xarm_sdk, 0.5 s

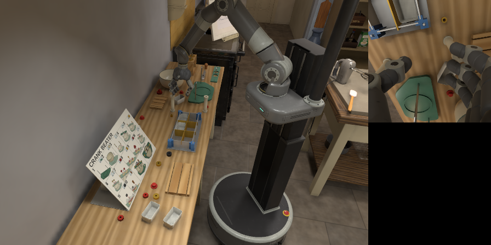R 376 -463 177, 3 -3 -100, 72 -69 4, 59, tips 0 -42 176, 30 40 178, 0 40 178, -30 40 178. Base. Camera 847 910 1036, -27 -75 -61, -94 33 1
arm.set_servo_cartesian([375.5, -463.4, 176.9, 177.7, 0.0, 46.5])
arm.set_gripper_position(330)
arm.move_thumb(0.0, -42.4, 175.9)
arm.move_index(30.3, 40.3, 178.1)
arm.move_middle(0.0, 40.0, 177.8)
arm.move_ring(-30.3, 40.0, 178.1)
base.move(0.0, 0.0, 0.0)

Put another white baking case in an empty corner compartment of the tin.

arm.set_servo_cartesian([362.9, -537.3, 157.3, 178.3, -0.2, 36.5])
arm.set_gripper_position(332)
arm.move_thumb(0.0, -42.4, 176.0)
arm.move_index(30.3, 40.2, 178.1)
arm.move_middle(0.0, 41.0, 177.9)
arm.move_ring(-30.3, 40.3, 178.1)
